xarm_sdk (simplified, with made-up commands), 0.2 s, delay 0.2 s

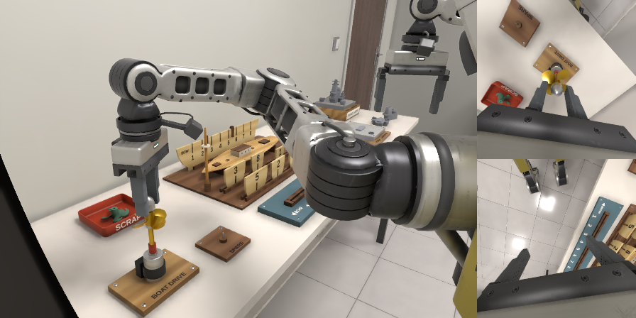R 403 17 1094, 0 0 -100, 0 100 0, 110. L 128 524 973, 0 0 -100, -100 9 0, 34. Base. Camera -372 328 1265, 92 7 -38, 9 -100 1
right.set_servo_cartesian([403.5, 16.7, 1093.5, -180.0, 0.0, -180.0])
right.set_gripper_position(850)
left.set_servo_cartesian([128.0, 524.3, 973.1, 179.9, -0.1, -95.0])
left.set_gripper_position(266)
base.move(0.0, 0.0, 0.0)

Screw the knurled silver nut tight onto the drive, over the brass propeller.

right.set_servo_cartesian([403.4, 16.7, 1093.5, -180.0, 0.0, -180.0])
left.set_servo_cartesian([128.3, 523.7, 973.0, 180.0, -0.2, -84.5])
left.set_gripper_position(73)
base.move(-0.2, 0.0, 0.0)
